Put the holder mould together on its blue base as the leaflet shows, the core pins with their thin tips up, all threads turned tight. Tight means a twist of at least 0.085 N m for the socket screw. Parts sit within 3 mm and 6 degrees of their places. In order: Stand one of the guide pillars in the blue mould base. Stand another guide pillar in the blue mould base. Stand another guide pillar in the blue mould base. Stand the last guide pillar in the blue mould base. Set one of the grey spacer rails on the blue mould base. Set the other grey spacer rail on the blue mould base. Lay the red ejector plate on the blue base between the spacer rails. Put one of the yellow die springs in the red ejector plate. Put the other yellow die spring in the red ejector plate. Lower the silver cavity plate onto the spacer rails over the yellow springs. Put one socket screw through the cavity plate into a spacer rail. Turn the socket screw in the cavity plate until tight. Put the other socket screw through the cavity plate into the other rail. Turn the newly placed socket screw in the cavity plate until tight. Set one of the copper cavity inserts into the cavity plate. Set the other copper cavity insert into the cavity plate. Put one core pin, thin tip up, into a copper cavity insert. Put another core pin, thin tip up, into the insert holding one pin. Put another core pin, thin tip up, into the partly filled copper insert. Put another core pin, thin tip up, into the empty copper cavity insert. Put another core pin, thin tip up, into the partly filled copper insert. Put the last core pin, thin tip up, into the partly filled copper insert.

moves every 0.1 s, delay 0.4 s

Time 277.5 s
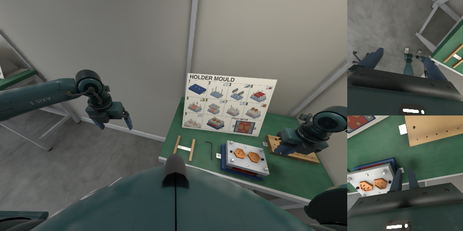C548 R615617301500600500596500472017e635532235 L439602323500600500600500499110e379545278

R548508506
R547508506
R538511504
R526516503
R513512502
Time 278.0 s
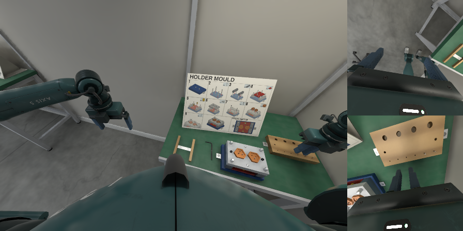C548 R642621304499600500596501472020e635536236 L439602323500600500600500500110e379545278

R504505501
hold
hold
R501508500500499499500
R501516500
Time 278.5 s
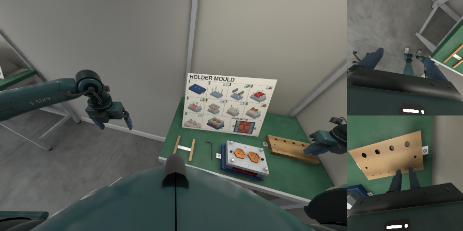C548 R654626306499600500596501472020e635543239 L439602322500600500600500500110e379545278

R500514499
R500505500500500499500
R500500500
R500500500
hold
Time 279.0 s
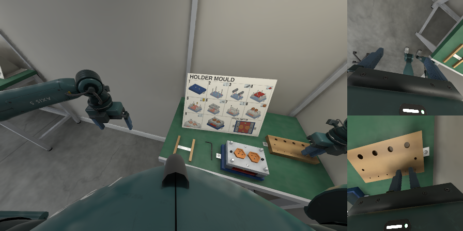C548 R654631306500600500596500473020e635546240 L439602322500600500600500500110e379545278

R500500500500500500480
R500500500
hold
hold
hold
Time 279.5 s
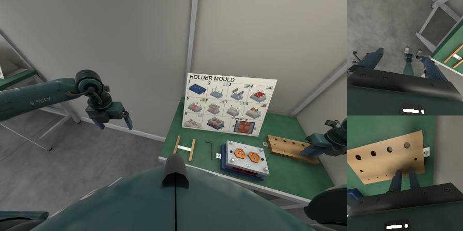C548 R654631306501600500596499473016e635546240 L439602323500600500600500499110e379545278

hold
R500488500
R497476500
R483472499
R466477498
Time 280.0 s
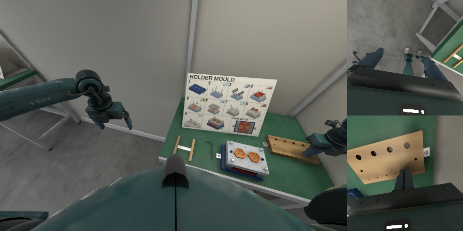C548 R654631306501600500596499473002e635546240 L439602323500600500600500499110e379545278

R454484497
R449490497
R448492497
R448492497500500501500
R447491497
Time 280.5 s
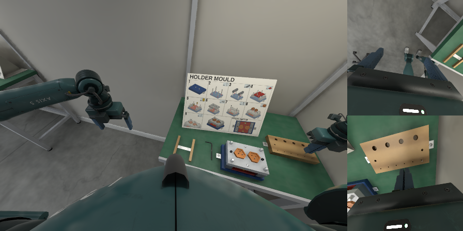C548 R645620305502600500596498473002e635537237 L439602323500600500600500500110e379545278

R447491497
R448492498500500501500
R448492498
R448492497
R450493497
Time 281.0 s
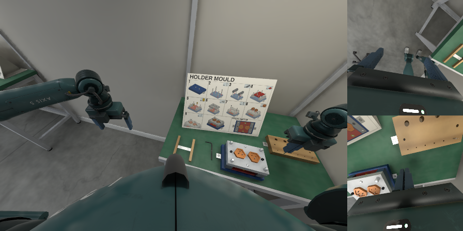C548 R613615303501600500596499473002e635535236 L439602323500600500600500500110e379545278

R459500498500500501500
R471508499
R485508499
hold
hold
